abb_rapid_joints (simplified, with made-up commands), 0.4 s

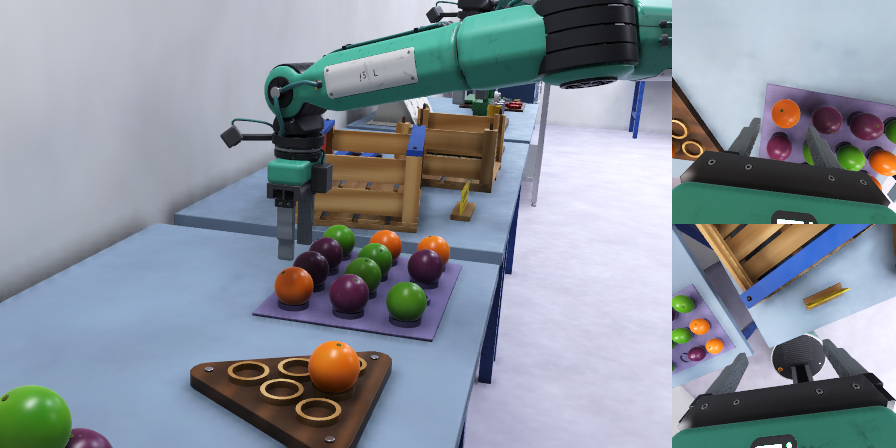R joints 94 10 -82 86 -87 99 -103, 576 52 265, 0 0 -100, 0 -100 0, 110. L joints 94 65 -109 73 96 -76 20, 617 587 98, -1 0 -100, 23 -97 0, 68. Torso joints 683. Camera 70 1473 415, 46 -85 -27, -87 -49 4
T_ROB_R: MoveAbsJ [93.5,10.2,-82.3,86.4,-87.1,98.5,-103.4], v10, fine, tool0;
T_ROB_R: g_MoveTo 110.0;
T_ROB_L: MoveAbsJ [94.2,65.3,-109.3,72.8,96.3,-75.8,19.8], v10, fine, tool0;
T_ROB_L: g_MoveTo 67.8;
Set_torso [682.5];

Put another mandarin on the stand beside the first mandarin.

T_ROB_L: MoveAbsJ [92.9,64.9,-109.7,72.2,96.5,-73.9,19.7], v40, fine, tool0;
